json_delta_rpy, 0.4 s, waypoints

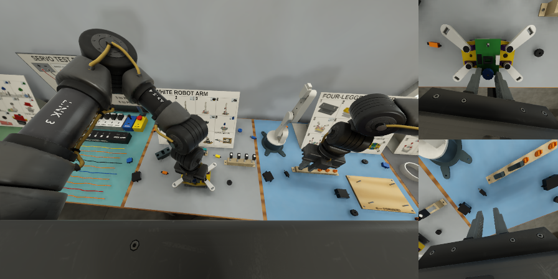R 356 -393 945, 0 0 -100, -32 -95 0, 23. L 322 64 908, 0 0 -100, -31 -95 0, 31. Base. Head 0 55. Camera 122 0 1472, 57 0 -82, 0 -100 0

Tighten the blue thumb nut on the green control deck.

{"right": {"position": {"x": 0.3, "y": 0.3, "z": -0.2}}, "left": {"position": {"x": -0.6, "y": 0.6, "z": 0.5}, "rotation": {"roll": 0.1, "pitch": 0.0, "yaw": 46.9}}, "base": {"forward": 0.4, "left": 0.0, "turn_left": 0.0}}
